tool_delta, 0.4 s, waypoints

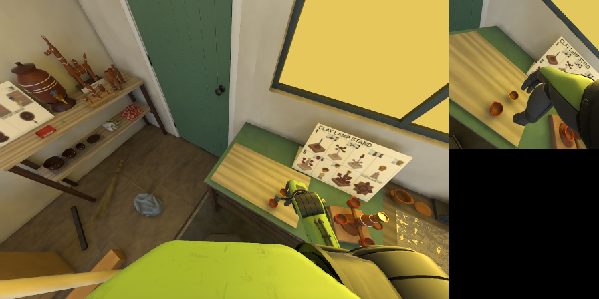R 281 668 206, 1 100 -6, 41 5 91, 60, tips 15 9 124, 24 84 125, 6 84 125, -10 40 66. Base. Camera 1674, 0 83 56, 100 0 0

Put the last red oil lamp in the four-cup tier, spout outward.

R501501520500500500499t500500500i500500500r500500499 B500500500
